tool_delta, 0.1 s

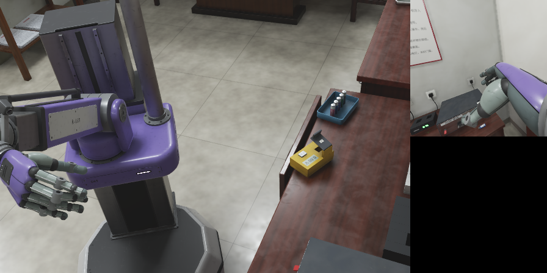R -276 541 530, 86 50 9, 30 -36 -88, 91, tips 15 -10 122, 19 103 119, 4 88 123, -13 94 122, -28 96 101. Camera 990, -8 66 75, 99 12 0

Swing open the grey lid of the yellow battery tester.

R500500501500500500476t500500500i497500500m502449466r503439464l509440482
